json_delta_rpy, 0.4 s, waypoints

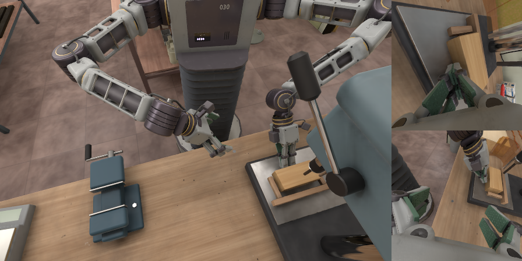R 554 -15 1118, -16 66 -73, 97 23 0, 112. L 621 230 1004, 69 17 -70, 69 16 71, 0. Camera 848 -85 1655, -51 -1 -86, 4 100 -4

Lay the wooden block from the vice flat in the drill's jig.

{"right": {"rotation": {"roll": 0.0, "pitch": 0.2, "yaw": 0.3}}, "left": {"position": {"x": 20.3, "y": 5.2, "z": 0.0}, "rotation": {"roll": -0.3, "pitch": 0.0, "yaw": 0.4}}}
